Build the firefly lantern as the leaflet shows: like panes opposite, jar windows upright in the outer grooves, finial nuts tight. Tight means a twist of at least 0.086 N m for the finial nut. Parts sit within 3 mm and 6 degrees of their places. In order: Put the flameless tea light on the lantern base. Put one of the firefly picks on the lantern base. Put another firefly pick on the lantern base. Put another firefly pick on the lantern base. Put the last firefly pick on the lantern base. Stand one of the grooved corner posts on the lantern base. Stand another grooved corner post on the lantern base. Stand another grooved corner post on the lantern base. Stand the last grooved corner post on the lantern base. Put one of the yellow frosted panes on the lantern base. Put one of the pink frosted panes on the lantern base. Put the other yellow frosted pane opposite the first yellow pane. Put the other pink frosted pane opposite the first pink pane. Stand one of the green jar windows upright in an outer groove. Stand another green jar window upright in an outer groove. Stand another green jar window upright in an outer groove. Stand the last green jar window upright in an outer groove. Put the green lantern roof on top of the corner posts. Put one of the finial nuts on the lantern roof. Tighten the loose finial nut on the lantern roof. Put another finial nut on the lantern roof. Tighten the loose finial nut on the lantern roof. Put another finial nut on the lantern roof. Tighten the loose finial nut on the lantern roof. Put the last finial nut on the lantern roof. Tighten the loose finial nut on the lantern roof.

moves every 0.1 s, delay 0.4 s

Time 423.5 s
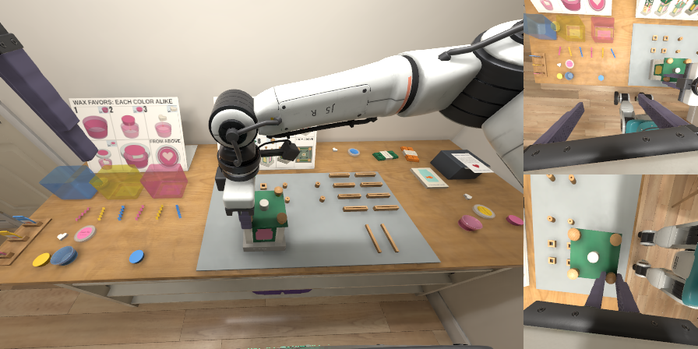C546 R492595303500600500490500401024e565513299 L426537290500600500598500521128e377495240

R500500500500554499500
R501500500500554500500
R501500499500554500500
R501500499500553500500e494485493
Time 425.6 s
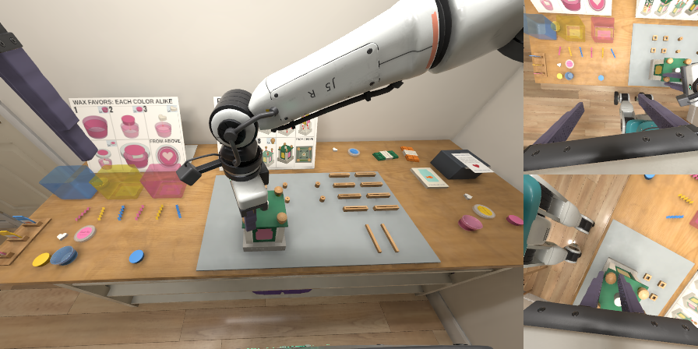C546 R492595303500600500466500594034e559496291 L426537290500600500598500521128e377495240

R499500501500448500500
R499501500500447500500
R500501500500446500500
R500500500500446500500
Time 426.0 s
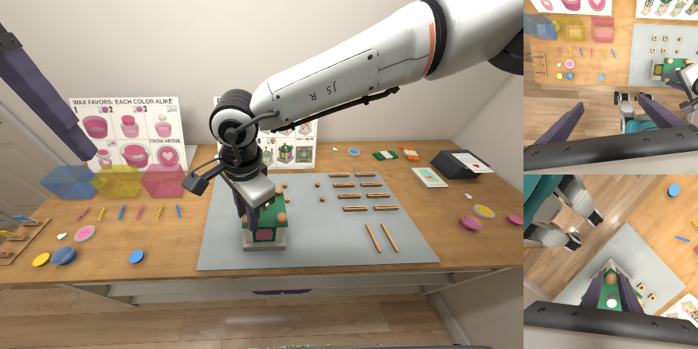C546 R492595303500600500432500574034e561499293 L426537290500600500598500521128e377495240

R499500500500446500500e502509504
R499500499500446500500
R499500499500447500500
R500500500500447500500
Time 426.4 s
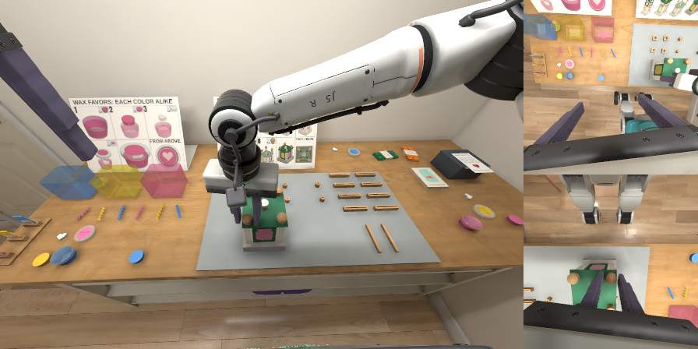C546 R492596303500600500400500501034e563505296 L426537290500600500598500521128e377495240

R500500500500446500500
R500500499500446500500
R500500499500447499500
R500500500500447499500e500505501
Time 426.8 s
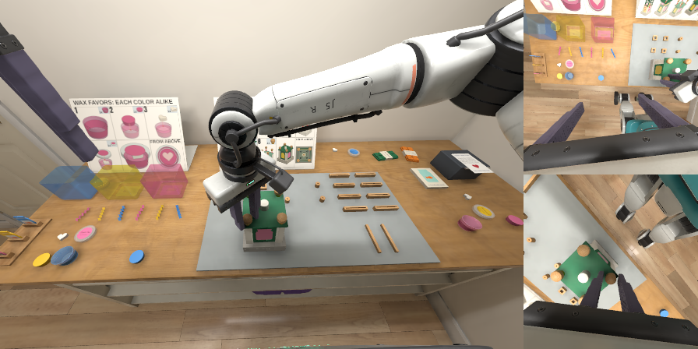C546 R492596303500600500432500427034e565510298 L426537290500600500598500521128e377495240

R500501500499446500500
R500500500499446500500
R500500500500446500500
R501500499500446500500
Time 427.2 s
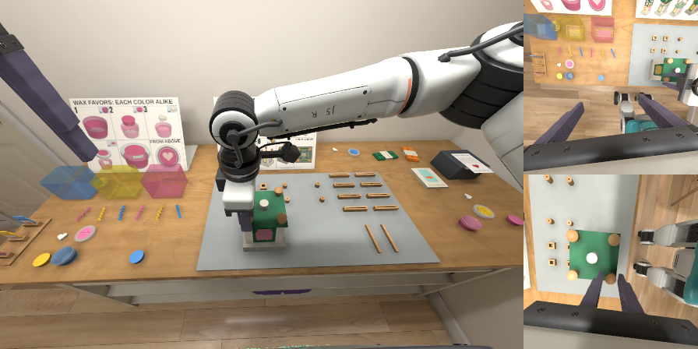C546 R492596302500600501507501400034e566515299 L426537290500600500598500521128e377495240

R500500499500447500500
R501500500500447499500e500504501
R501500500500446500500
R500500500500447500500
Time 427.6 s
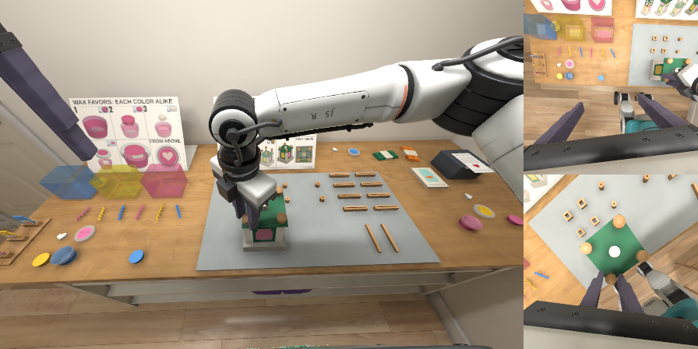C546 R492595302500600500579500438034e566518300 L426536290500600500598500521128e377495240

R501500500500451499500
R500500501500457499500
R500500501500469500500
R500500500500481500500
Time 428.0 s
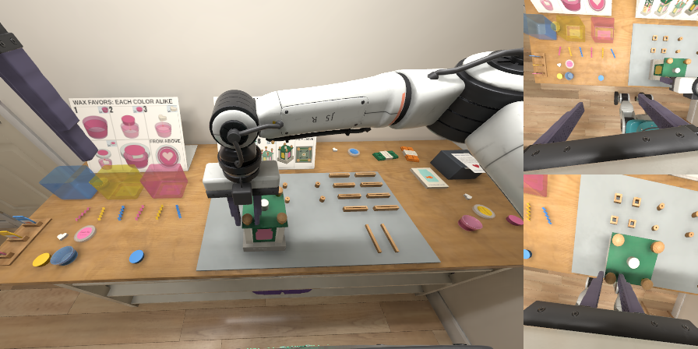C546 R492596302500600500599500516034e567521301 L426537290500600500598500521128e377495240

R500500500500491500500
R500500500500497500500
hold
hold
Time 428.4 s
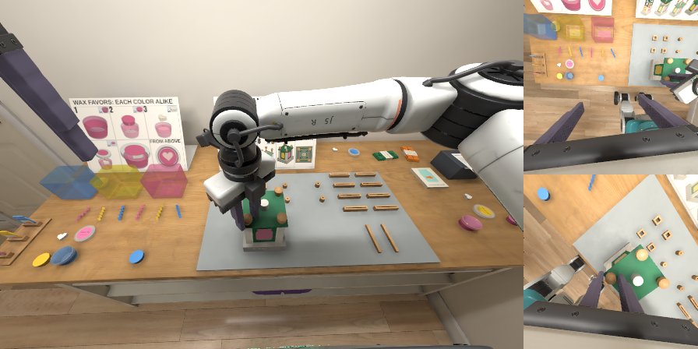C546 R492596302500600500569500572034e567524301 L426537290500600500598500521128e377495240

hold
R500500500500500500482
hold
hold
hold
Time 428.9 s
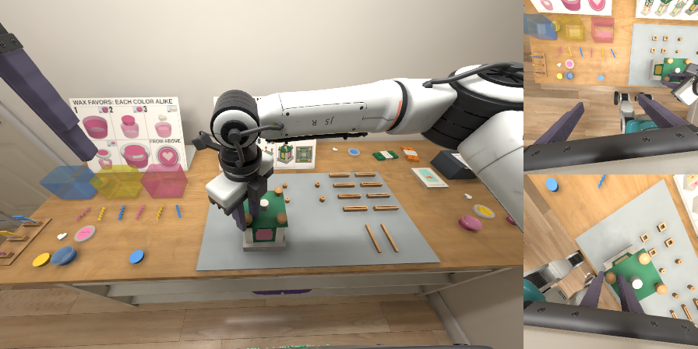C546 R492596302500600500563500578034e567524301 L426537290500600500598500521128e377495240

hold
hold
R500500500500503500500
R500500500500514500500e499494499
R500500500500527500500
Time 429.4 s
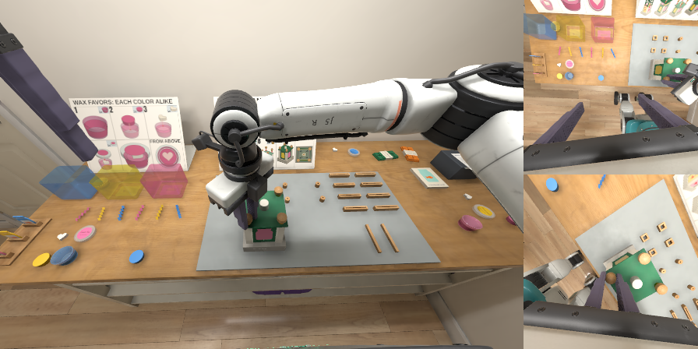C546 R492596302500600500563500578024e567524301 L426537290500600500598500521128e377495240

R499500500500540500500
R499500500500549500500
R499500500500552500500
R500500500501553500500
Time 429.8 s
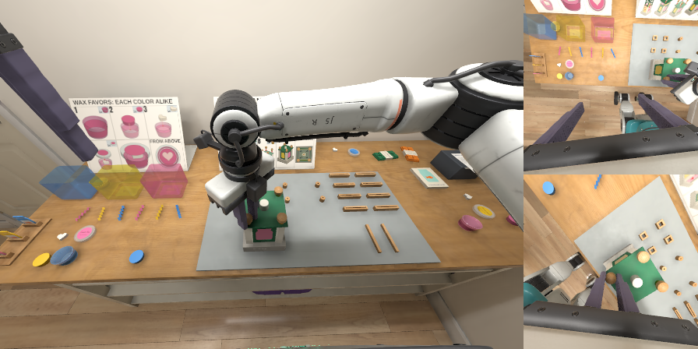C546 R492595302500600500570500571024e567523301 L426537290500600500598500521128e377495240

R500500500501554500500
R500500500500554500500e499490498
R500500500500554500500
R500501500500554500500
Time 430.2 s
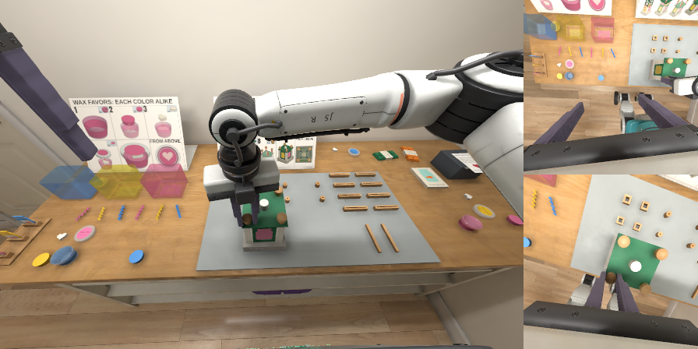C546 R492595302500600500600500509024e566521301 L426537290500600500598500521128e377495240

R500501500500553500500
R500501500501553500500
R500501500501554500500
R500501500500554500500
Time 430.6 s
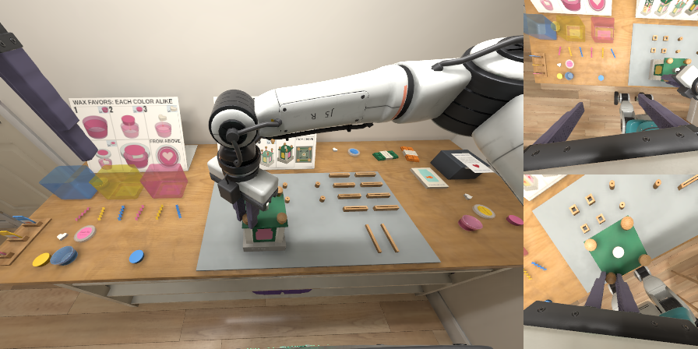C546 R492596302500600500574500433024e566517300 L426537290500600500598500521128e377495240

R500501501500553500500e497489497
R500501500500553500500
R501501500500554500500
R501501500500554500500
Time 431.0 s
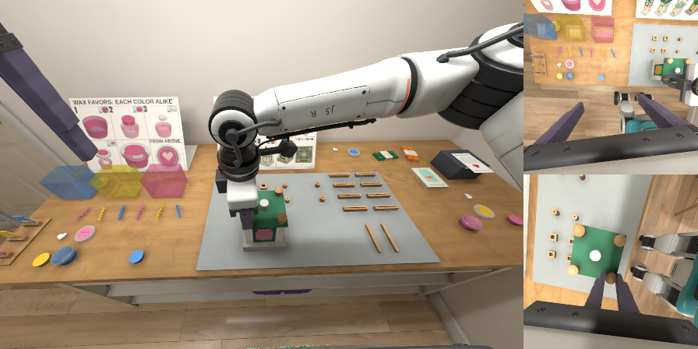C546 R492596303500600500501500400024e565514299 L426537290500600500598500521128e377495240

R501501500500553500500
R501501500500553499500
R501501500500554499500e494486495
R501501500500554500500
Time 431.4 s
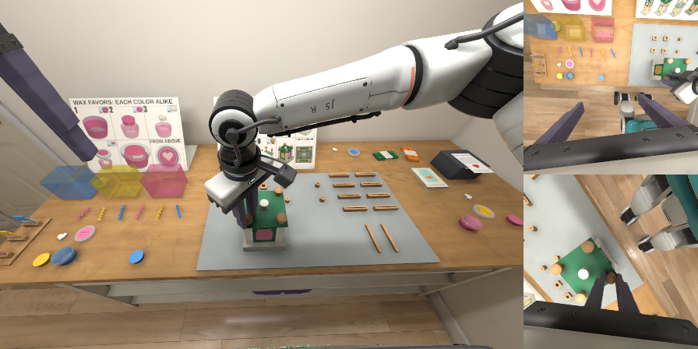C546 R492596303500600500427500432024e565510298 L426537290500600500598500521128e377495240

R501501499501553499500
R501501499500553499500
R500501499500549500500
R500501499500543500500
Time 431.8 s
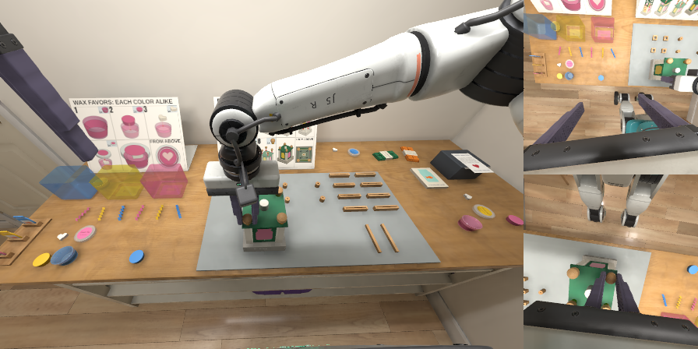C546 R492596303500600500400500508024e563505296 L426537290500600500598500521128e377495240

R500501500500532500500
R501501500500520500500
R501501500500510500500
hold
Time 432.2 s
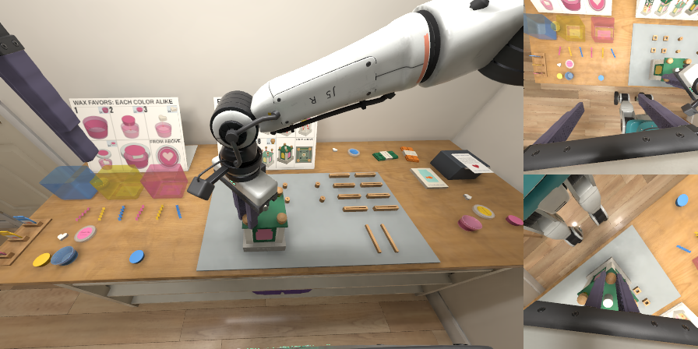C546 R492596303500600500435500576024e561500294 L426537290500600500598500521128e377495240

hold
R500500500
hold
hold
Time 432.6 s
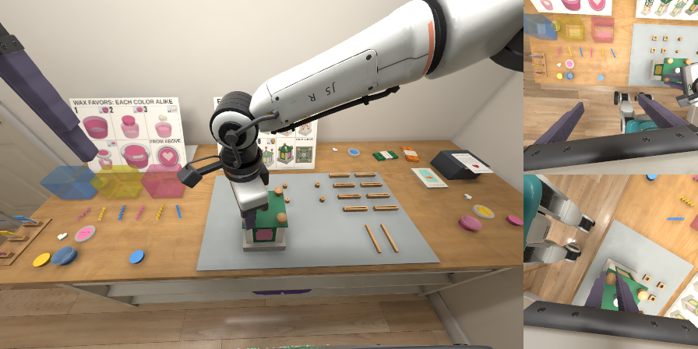C546 R492596303500600500464499593024e560497292 L426537290500600500598500521128e377495240

hold
R500500500500500500518
hold
hold
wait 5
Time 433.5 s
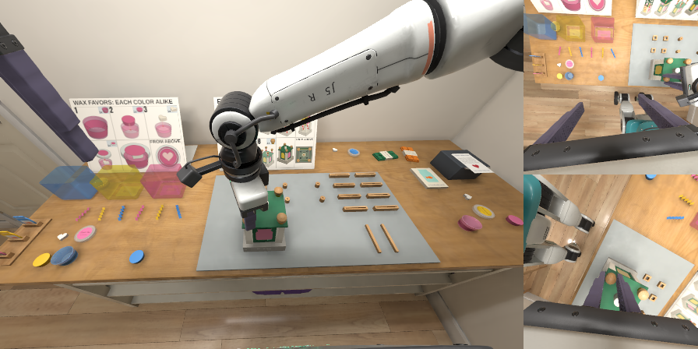C546 R492596303500600500465500594038e560497292 L426537290500600500598500521128e377495240

R500488500
R501475500
R506465500
R511461499500499499500
R522468498499493499500
R532479497499486500500
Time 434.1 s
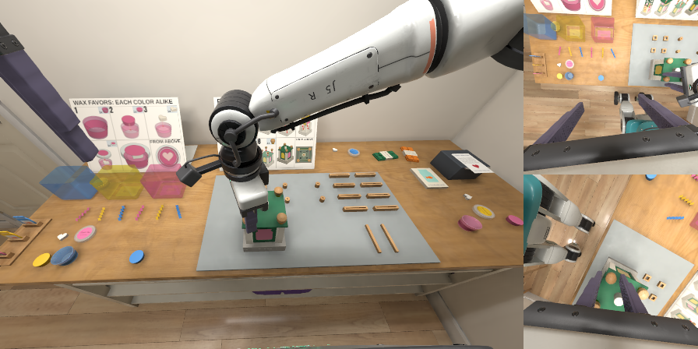C546 R492594303500600500465499594042e560497292 L426537290500600500598500521128e377495240

R540487497500484500500
R544490497500484500500
R543491496499484499500
R540492496499486499500
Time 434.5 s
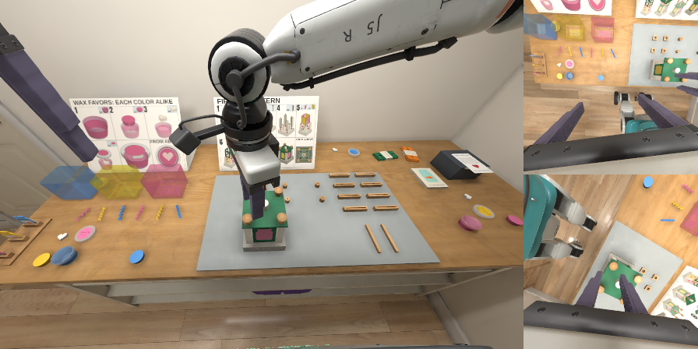C546 R498579302500600500460500592042e568491288 L426537290500600500598500521128e377495240

R533493497500489499500
R524495498500491499500
R513497499
hold
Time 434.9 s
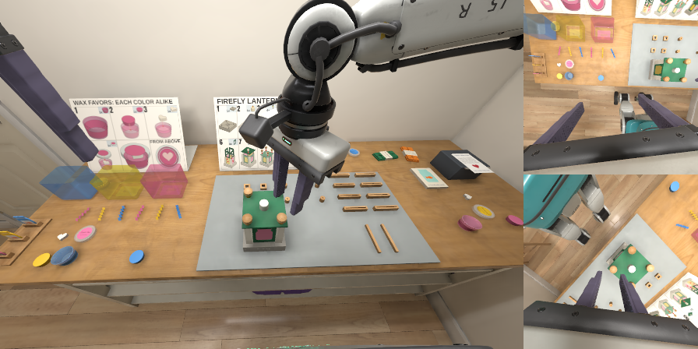C546 R516573301500600500439500579042e588492283 L426537290500600500598500521128e376495240

hold
R500501500500500500500
R500500500
R500500500
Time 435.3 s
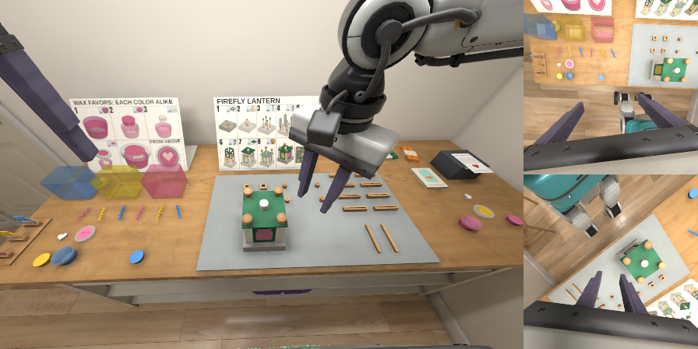C546 R527571300500600500429500570042e598494278 L426537290500600500598500521128e376495240

hold
hold
hold
hold
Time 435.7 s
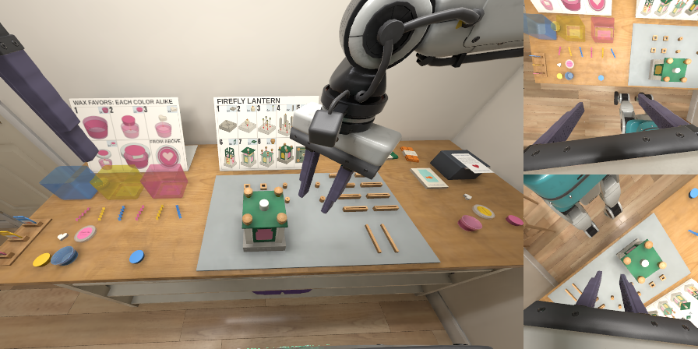C546 R527571300500600500429500570042e599494278 L426537290500600500598500521128e377495240

hold
hold
hold
hold
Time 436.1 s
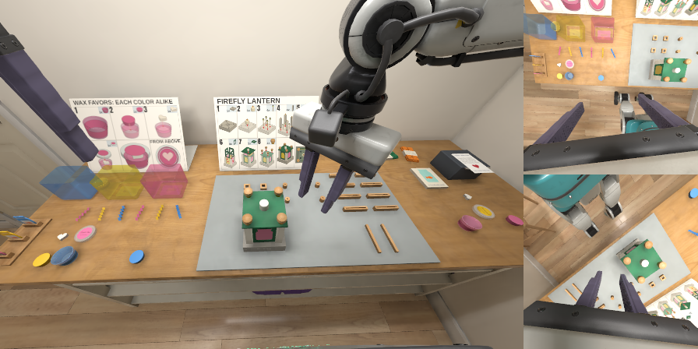C546 R527571300500600500429500570042e599494278 L426537290500600500598500521128e377495240

hold
hold
hold
hold
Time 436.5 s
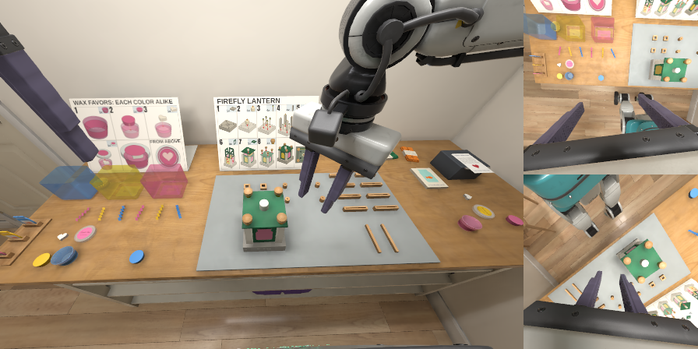C546 R527571300500600500429500570042e599494278 L426537290500600500598500521128e377495240

done
